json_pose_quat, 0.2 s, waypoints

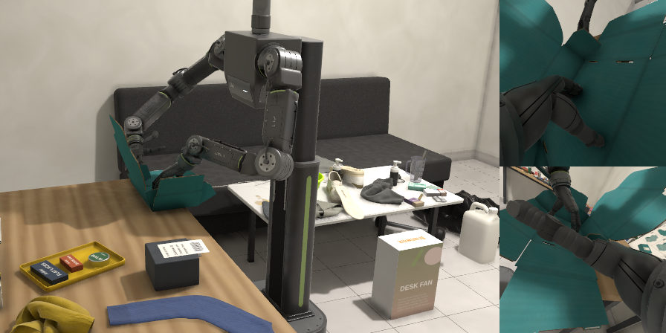R 411 -198 801, -15 33 -93, 40 88 25, 81, tips 103 2 27, 23 112 89, 3 129 85, -14 122 82, -33 103 71. L 372 4 792, 3 -1 -100, -87 49 -3, 81, tips 13 11 102, 18 -89 104, 3 -90 105, -11 -90 102, -24 -88 86. Base. Camera 922 1804 1499, -41 -86 -31, -91 42 3
{"right": {"position": [0.411, -0.198, 0.801], "rotation": [0.107, -0.193, -0.964, -0.150], "gripper": 0.081, "thumb": [0.103, 0.002, 0.027], "index": [0.023, 0.112, 0.089], "middle": [0.003, 0.129, 0.085], "ring": [-0.014, 0.122, 0.082], "little": [-0.033, 0.103, 0.071]}, "left": {"position": [0.372, 0.004, 0.792], "rotation": [0.012, -0.503, 0.864, -0.013], "gripper": 0.081, "thumb": [0.013, 0.011, 0.102], "index": [0.018, -0.089, 0.104], "middle": [0.003, -0.090, 0.105], "ring": [-0.011, -0.090, 0.102], "little": [-0.024, -0.088, 0.086]}, "base": [0.000, 0.000, 0.000]}

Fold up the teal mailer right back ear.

{"right": {"position": [0.408, -0.261, 0.809], "rotation": [0.043, -0.229, -0.963, -0.137], "thumb": [0.103, 0.001, 0.027], "index": [0.028, 0.117, 0.085], "middle": [0.005, 0.129, 0.085], "ring": [-0.015, 0.124, 0.080], "little": [-0.032, 0.104, 0.070]}, "left": {"position": [0.371, 0.005, 0.779], "rotation": [0.008, -0.501, 0.865, -0.008], "gripper": 0.073, "thumb": [0.015, 0.006, 0.104], "middle": [0.005, -0.090, 0.106], "ring": [-0.011, -0.091, 0.102]}}
